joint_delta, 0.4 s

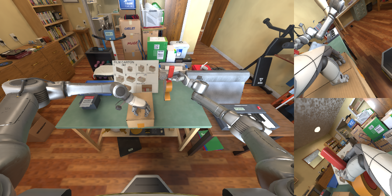R joints 40 42 -45 64 -11 38 150, 758 -167 1048, -5 100 -4, 99 6 12, 15, tips 15 32 134, 20 64 135, 6 63 136, -11 62 131. L joints 69 51 -83 99 -78 40 142, 512 39 920, -1 0 -100, -4 100 0, 40, tips 14 -25 134, 25 -81 135, 6 -82 135, -11 -85 131. Torso joints 766. Base. Head 0 46. Camera 136 -2 1466, 70 0 -72, 0 -100 0

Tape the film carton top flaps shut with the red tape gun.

R565409485416510479462485t500542480i500473487m500489494r500494498 L495499499497500498494507t499506501i500498500m500499501r500501500 B500500500
